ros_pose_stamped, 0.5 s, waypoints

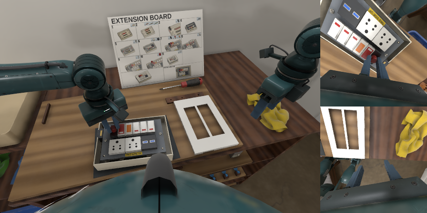R 398 -301 162, 0 -1 -100, 49 -87 0, 60. L 384 148 95, 0 0 -100, -56 83 0, 17. Base. Head 0 49. Camera 107 0 506, 66 0 -75, 0 -100 0
right_pose: {position: {x: 0.3976, y: -0.3011, z: 0.1616}, orientation: {x: 0.967, y: 0.254, z: -0.002, w: 0.003}}
right_gripper: {position: 0.0600}
left_pose: {position: {x: 0.3839, y: 0.1479, z: 0.0950}, orientation: {x: -0.293, y: 0.956, z: -0.001, w: 0.002}}
left_gripper: {position: 0.0165}
base: {forward: 0.0000, left: 0.0000, turn_left: 0.000}
head: {pan: -0.004, tilt: 0.851}

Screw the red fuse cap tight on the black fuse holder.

right_pose: {position: {x: 0.3975, y: -0.3009, z: 0.1616}, orientation: {x: 0.967, y: 0.255, z: -0.002, w: 0.003}}
left_pose: {position: {x: 0.3838, y: 0.1480, z: 0.0950}, orientation: {x: -0.133, y: 0.991, z: 0.001, w: 0.000}}
left_gripper: {position: 0.0000}
base: {forward: 0.0000, left: 0.0001, turn_left: 0.000}
head: {pan: -0.005, tilt: 0.851}
